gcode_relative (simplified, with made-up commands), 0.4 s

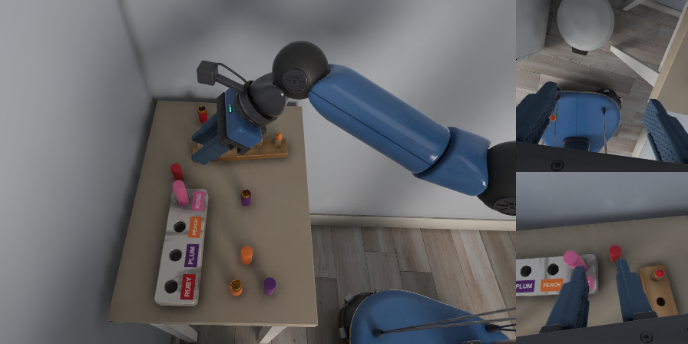R 609 -486 139, 66 -6 -75, -8 -100 0, 32. L 519 -64 130, 7 -8 -99, -10 -99 8, 94. Camera 593 -148 612, -13 -50 -86, -98 18 5

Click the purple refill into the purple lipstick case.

T1 G91 G1 X-57.0 Y-52.9 Z-20.1 A-0.2 B0.3 C-2.7 S31.7
